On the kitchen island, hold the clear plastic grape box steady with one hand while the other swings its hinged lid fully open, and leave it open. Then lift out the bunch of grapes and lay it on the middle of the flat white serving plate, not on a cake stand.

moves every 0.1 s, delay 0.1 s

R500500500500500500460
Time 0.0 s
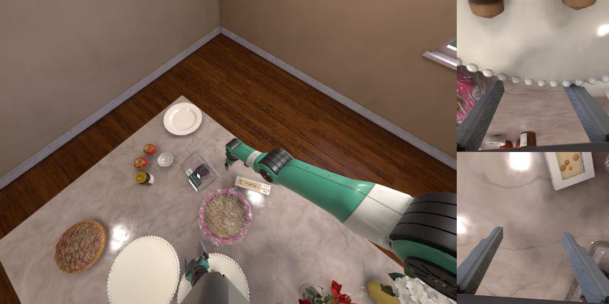C569 R502716314500600500434500425080e531611281 L455715206464588532434500425080e518630152

R496499503501501501460 L500498500501500502500
R490497507503502504460e503505496 L500494500502499505500
R482495513505504508460e507511491 L500488500503498510500
R474493517508507512465 L500481500505498515500
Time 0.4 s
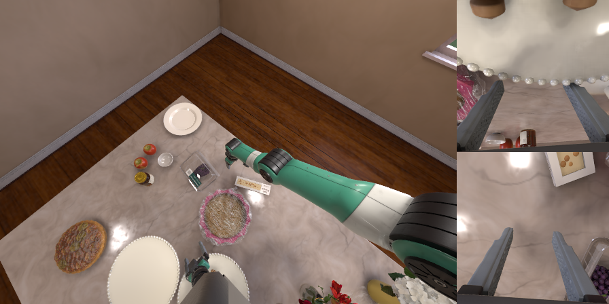C569 R501715315498600502433500426046e531611281 L455714206461586532435499424080e518630151

R471492519509510515500 L503475506509499517500
R471491518508512517500 L508469512513502517500
R475491513506514519500 L514465521517506515500
R482491507504515520500 L519463526519510513500
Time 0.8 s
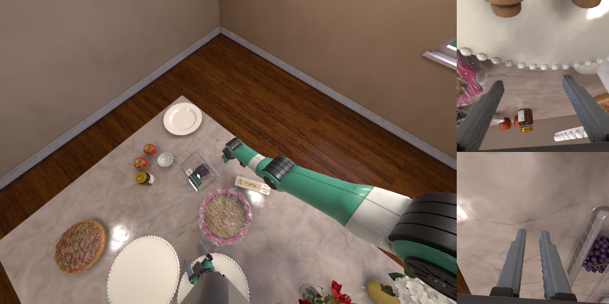C569 R493713320484598511427495432018e535616277 L456707208447576538436494424080e518628142

R489492498501515520500 L525462529520513509500
R495491491499515521500 L532462531521515505460
R501491484497515521500 L537462531520517501460
R505490478495515521500 L541461530520518499460
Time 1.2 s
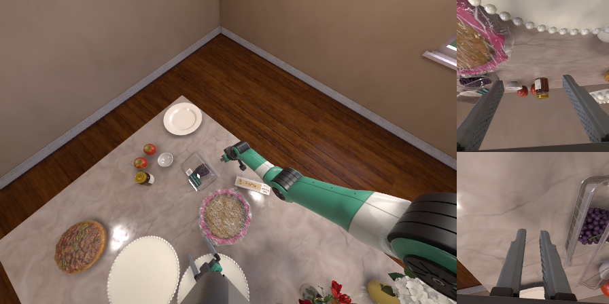C569 R489710320466593516419480445018e543624270 L464695216447561559427502432080e513625132

R508489471493514520500 L542457530519518498500
R509487466492513520500 L541452531518517497460
R510485461491512521500 L530453529511512498460
R511483458491512521500 L514462524501504499464
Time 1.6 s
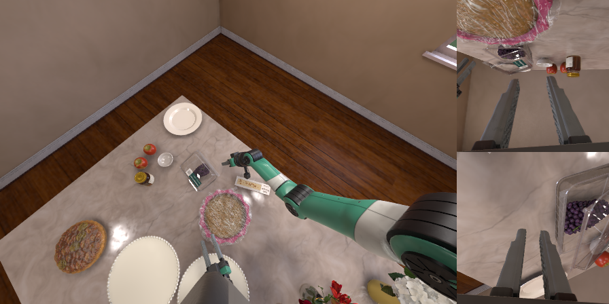C569 R491707311450585516418459459018e554631258 L476682225460548578416515448029e503622125

R510480455490511521500 L504479516490500500500
R509477454490511521500 L502498508482500499500
R508474453490511521500 L509512503478504498500
R508472453490511521500 L517519502477509496500
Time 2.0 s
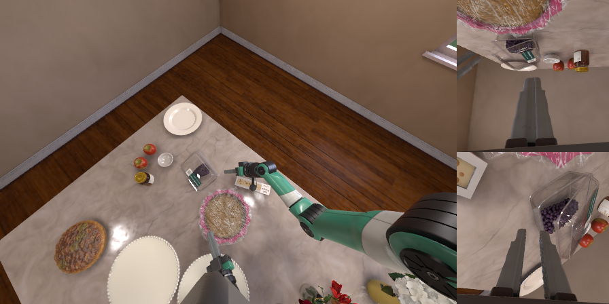C569 R494701298434574515425439474018e565634243 L478676230462555574415511448000e499622126

R508471453489511521500 L520518504481513497500
R508471455489512521500 L519514508487516500500
R508473459489512519500 L511507511497514504500
R509476464490512517500 L502499510505509507500
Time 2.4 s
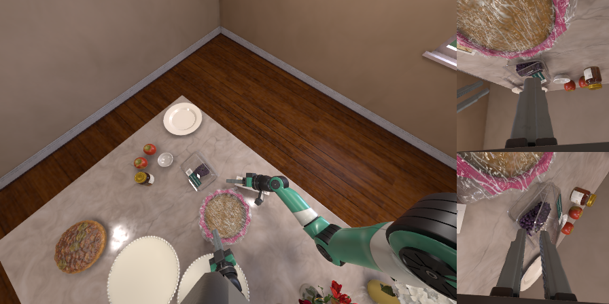C569 R497692284422560516438422490018e575632228 L483681232472569567410504458000e501625131

R509481471491511514500 L496494508511504508500
R508486478493509511500 L495492505512501507500
R505492486495506508500 L498493503509501505500
hold
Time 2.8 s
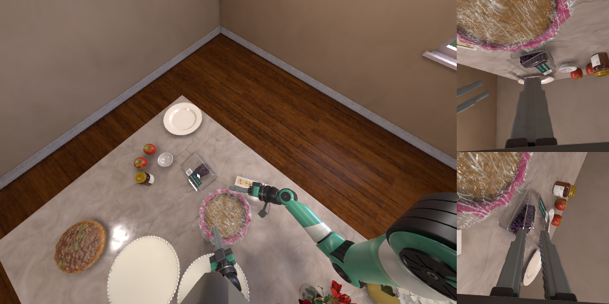C569 R500686275416550520450414504018e582629218 L482680234470560574407501463000e502625130

R501498497
hold
hold
hold
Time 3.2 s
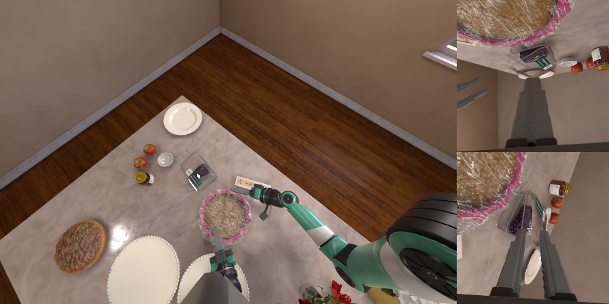C569 R500686274415548521452412507018e583628216 L482679235470558576407500463000e501624129

hold
B500497503
B501491511
L500500501 B503481522
B506470534
B508460546
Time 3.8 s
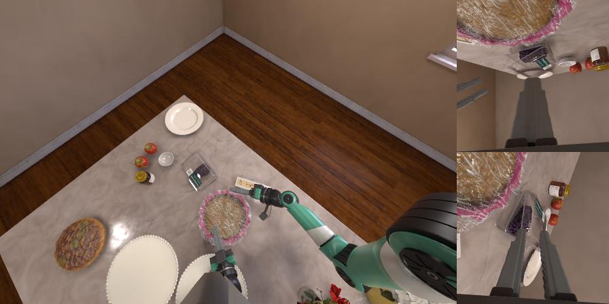C569 R500686274415548520452412506018e584628218 L483679235469558576407500462000e502624130

B510452556
B511445564
B513439571
B515434577
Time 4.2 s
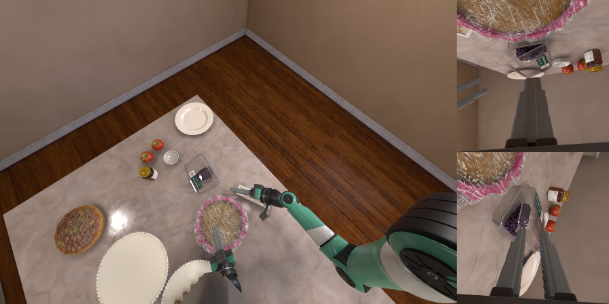C569 R498680276415548520452412506018e582622220 L480674237469558576408500462000e501619132

B516431582
B516429584
B516428585
B516428584
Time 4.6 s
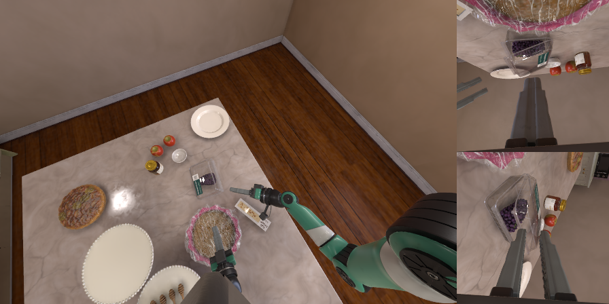C569 R505680275414548519452412505018e589623220 L488674235468558575408500460000e510619130

B516431581
B515435577
B514440571
B512446564
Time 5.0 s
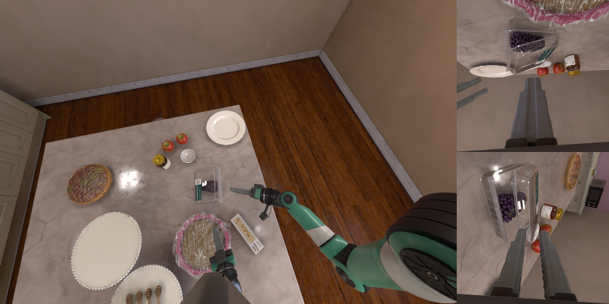C569 R503681278414548519452412505018e587623223 L486674239468558575408500461000e508620134

B510453555
B507461545
B505471534
B503481523
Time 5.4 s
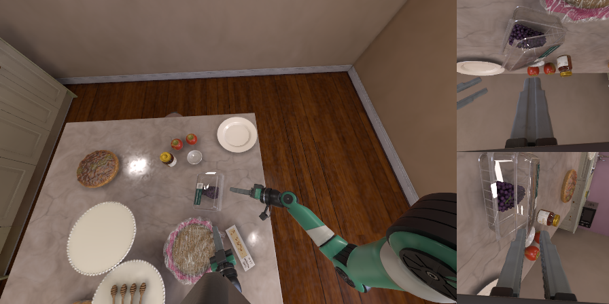C569 R504680270415548520452412506018e587622213 L486673230469558576407500462000e506618125

B502491511
hold
hold
hold
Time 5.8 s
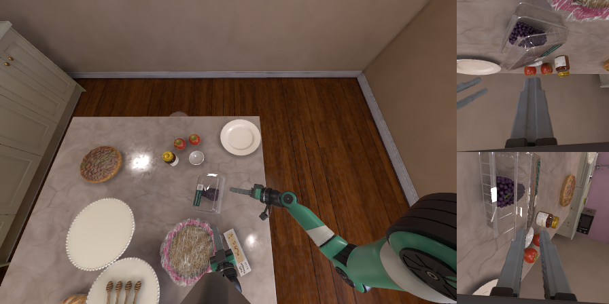C568 R497684275415548522452412507018e579626216 L479677236471558576407500464000e496623131

hold
hold
R500503500e500503500 L500503500e500503500
R500510500e500510500 L500510500e500510500
R500519500e500519500 L500519500e500519500
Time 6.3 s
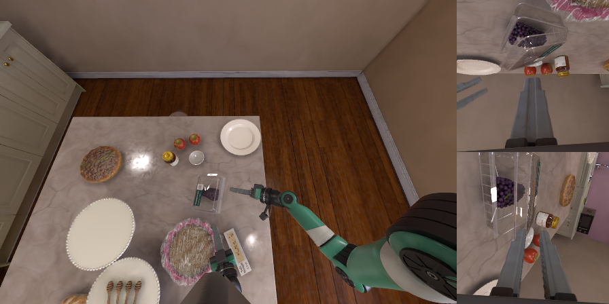C568 R497684275415548522452412507018e579626217 L479678236471558576407500464000e496623131

R500528500e499526501 L500528500e500526501
R500534500e499530502 L500534500e500530502
R500535500e499531502 L500535500e500531502
R500534500e499531501 L500534500e500531501
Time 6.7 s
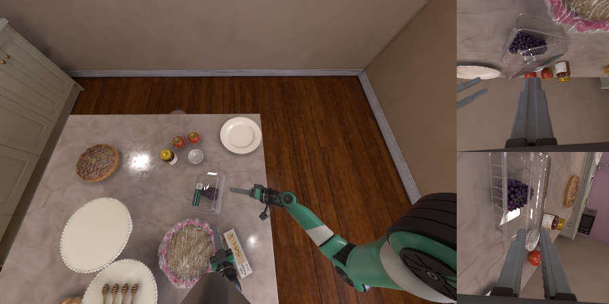C569 R505684274415548522452412507018e587624215 L487677235471558576407500464000e504621129

R500532500e500531501 L500532500e500531500
R500530500e500531500 L500530500e500530500
R500530500e500530500 L500530500e500530500
R500528500e500529499 L500528500e500529499
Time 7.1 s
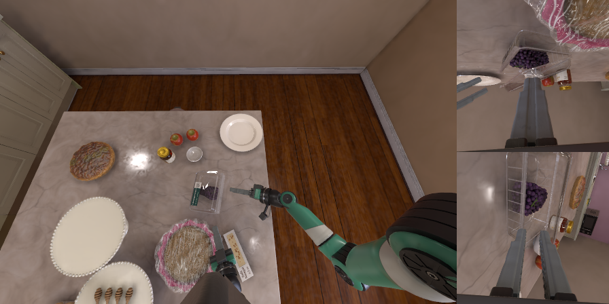C569 R501684272415548522452412507018e582623214 L482677233471558576407500464000e500620128

R500523500e501528498 L500523500e500528498
R500515500e501521497 L500515500e500521498
hold
hold
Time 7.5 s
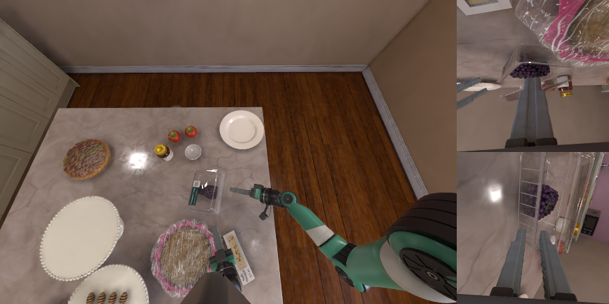C568 R504683274415548522452412507018e586625216 L486677235471558576407500464000e504621130

hold
hold
R493505502500500500504 L499503503
R485509505 L498504506
R477513507 L496507510
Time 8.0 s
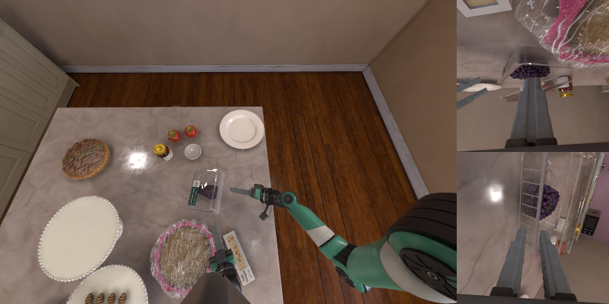C568 R504683274415548522452412507018e587625216 L486676235471558576407500464000e504621130

R473514508 L496509512
R474512507 L495510514
R477508506 L495510515
R481504505 L495510515500499500500
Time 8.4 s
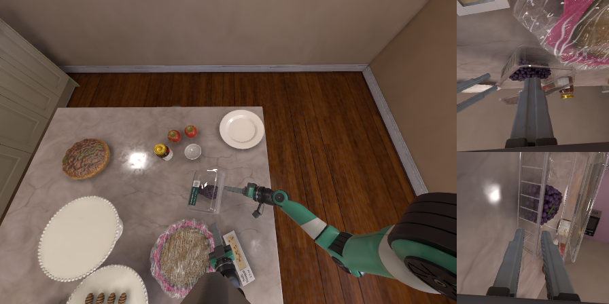C568 R498686276415548522452412507022e586627224 L485678238471558576407500464000e505623134

R485502504500500500484 L495509514
R490501503 L496508512
L496507510
hold
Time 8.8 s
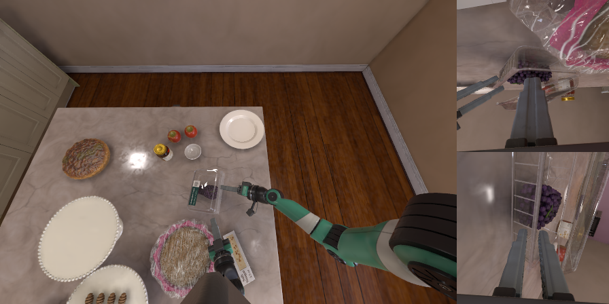C568 R492687278415548522453412507008e584628228 L483681243470557576407500463000e506625138

hold
hold
R499500500500500499500
hold
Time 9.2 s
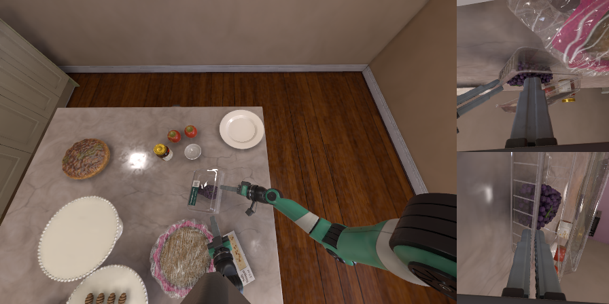C568 R491687278415548522453412507005e584629229 L483682245470558576407500463000e506626140

hold
hold
hold
hold
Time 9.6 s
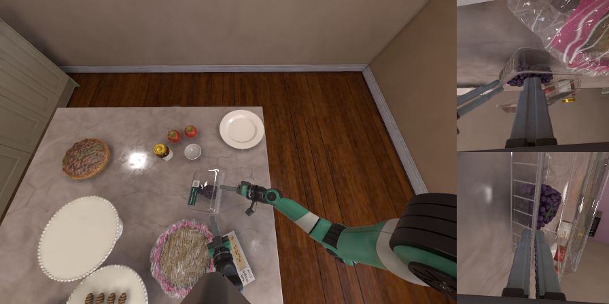C568 R491687278415548522452412507005e584629229 L483682245470558576407500463000e506626140

L498500506
L495500511
L493500517
L491499519
L489496519500499500500
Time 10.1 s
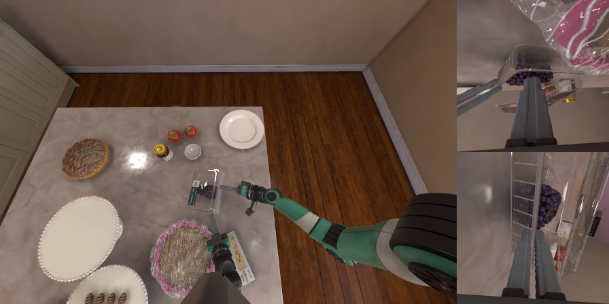C568 R491687278415548522452412507005e584629229 L482682248470558576407500463000e507627143

L486491518
L482482515500497500500
L477474511500496500500
L469468509500495500500
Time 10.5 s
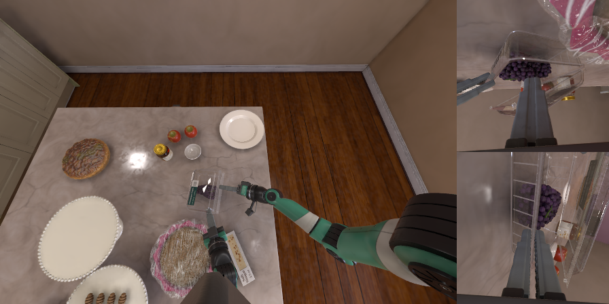C568 R491687278415548522452412507005e584629229 L477679253469558576408500462000e507628148

L461466509499494500500
L452470510499494500500
L445476512499493500500
L440486513498493499500
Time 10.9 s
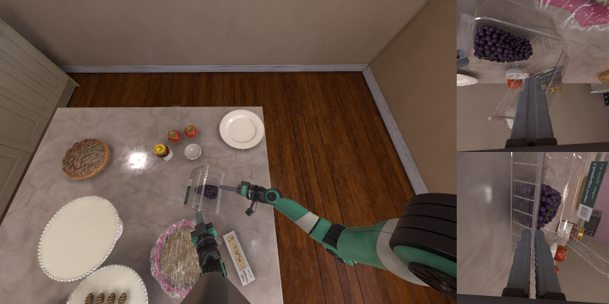C568 R491687278415548522452412507005e584629229 L466670256465558573410500457000e509629153

L437495513498493499500
L437506513497493499500
L439514512497493499500
L444521511497493499500
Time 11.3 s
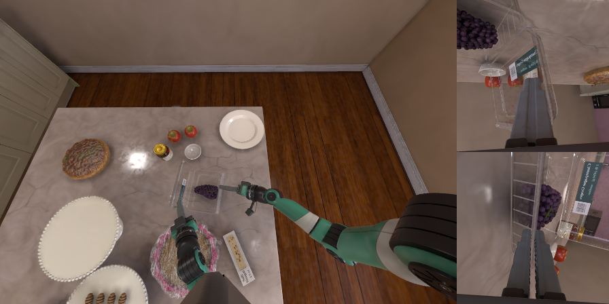C568 R491687278415548522452412507005e584629229 L449668260461560570413500451000e505631165

L450525509497493498500
L458527507497494498500
L465527505497494498500
L473526503498495499500
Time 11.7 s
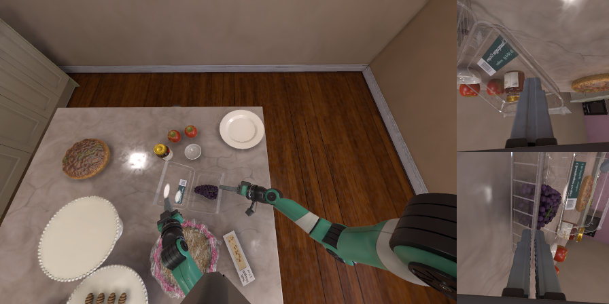C568 R491687278415548522452412507005e584629229 L432675263457563565417500445000e497630175

L478524502498496499500
L483522502498497499500
L487519501498497499500
R500501500 L492513501
